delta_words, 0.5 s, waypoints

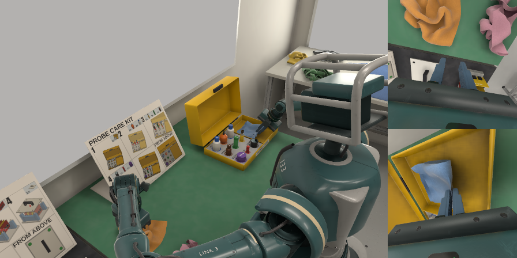R 344 916 1345, -39 88 27, 72 48 -50, 5. L -180 798 605, 0 100 1, 80 1 -59, 30. Base. Camera 1753, 0 56 83, 100 0 0

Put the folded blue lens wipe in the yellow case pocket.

R right 2 down 1 near 1 tipnear 2 tipright 2 open 5 B500500500
